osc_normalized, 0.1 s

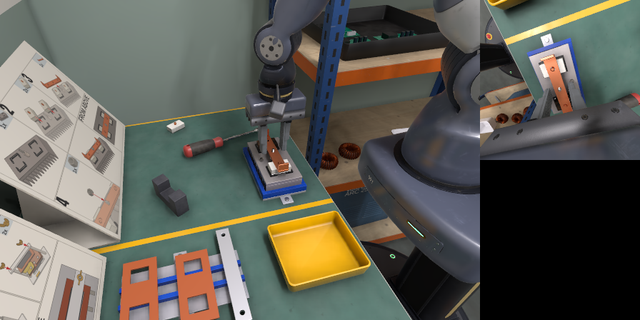R 308 -192 75, 0 1 -100, 100 -5 0, 34. Base. Camera 510 293 471, -19 -74 -64, -96 28 -3

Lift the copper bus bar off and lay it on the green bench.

[0.001, -0.002, -0.008, 0.000, 0.000, 0.000, 1.00, 0.000, 0.000, 0.000]
